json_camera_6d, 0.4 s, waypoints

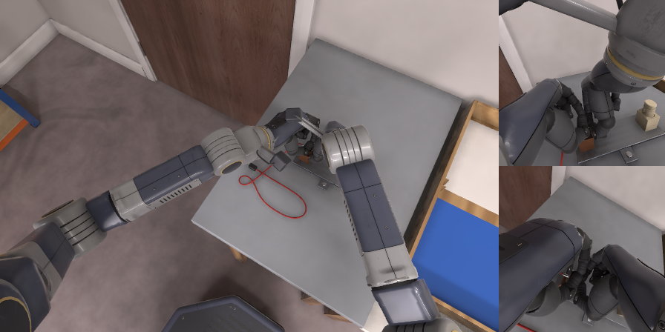R 151 -29 759, -24 41 88, 52 -71 48, 0, tips 17 37 106, 19 53 108, 7 44 74, -10 40 66, -21 39 59. L 143 -52 739, 63 34 70, -45 89 -3, 0, tips 18 -40 106, 19 -51 107, 7 -44 67, -10 -42 60, -21 -40 55. Base. Camera 1493, -4 -39 -92
{"right": {"position": [0.151, -0.029, 0.759], "rotation": [-0.816, -0.576, 0.046, 0.525, -0.705, 0.477], "gripper": 0.000, "thumb": [0.017, 0.037, 0.106], "index": [0.019, 0.053, 0.108], "middle": [0.007, 0.044, 0.074], "ring": [-0.010, 0.040, 0.066], "little": [-0.021, 0.039, 0.059]}, "left": {"position": [0.143, -0.052, 0.739], "rotation": [0.632, 0.292, -0.717, -0.449, 0.893, -0.031], "gripper": 0.000, "thumb": [0.018, -0.040, 0.106], "index": [0.019, -0.051, 0.107], "middle": [0.007, -0.044, 0.067], "ring": [-0.010, -0.042, 0.060], "little": [-0.021, -0.040, 0.055]}, "base": [0.000, 0.000, 0.000]}

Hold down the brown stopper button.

{"right": {"position": [0.151, -0.029, 0.759], "rotation": [-0.816, -0.576, 0.046, 0.525, -0.705, 0.477], "gripper": 0.000, "thumb": [0.018, 0.042, 0.104], "index": [0.020, 0.049, 0.106], "middle": [0.007, 0.044, 0.069], "ring": [-0.010, 0.040, 0.062], "little": [-0.021, 0.040, 0.056]}, "left": {"position": [0.143, -0.050, 0.744], "rotation": [0.632, 0.292, -0.717, -0.449, 0.893, -0.032], "gripper": 0.000, "thumb": [0.018, -0.041, 0.105], "index": [0.019, -0.049, 0.106], "middle": [0.007, -0.044, 0.067], "ring": [-0.010, -0.042, 0.060], "little": [-0.021, -0.040, 0.054]}, "base": [0.000, 0.000, 0.000]}
